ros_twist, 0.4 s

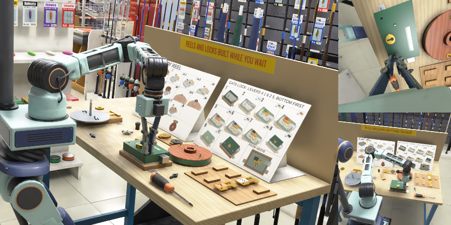R 296 -266 932, -1 0 -100, 100 5 -1, 9. Base. Camera -475 -1557 1480, 53 81 -27, 85 -52 9

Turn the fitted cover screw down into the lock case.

twist: {linear: {x: 0.000, y: 0.000, z: 0.000}, angular: {x: 0.00, y: -0.01, z: -0.42}}
gripper: {position: 0.000}
cmd_vel: {linear: {x: 0.000, y: 0.000}, angular: {z: 0.000}}
